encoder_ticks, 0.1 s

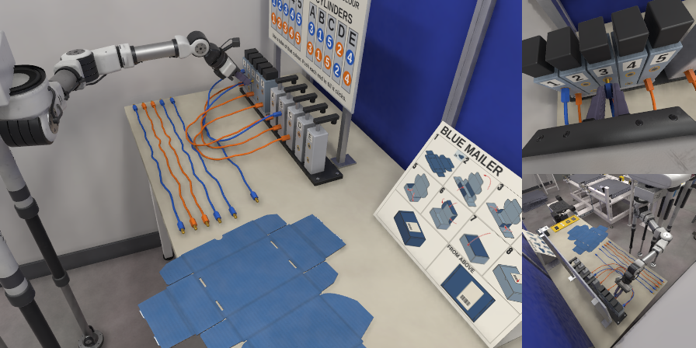R joints -77 83 87 77 100 46 -4, 870 388 115, 71 4 -70, 5 -100 0, 14. Torso joints 648. Base. Camera 447 -968 847, 26 73 -63, 94 -33 0
1167,2993,3036,2928,3190,2576,2004,14,648,0,0,2048

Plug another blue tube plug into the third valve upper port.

1186,2993,3033,2903,3187,2573,2012,0,648,0,0,2048
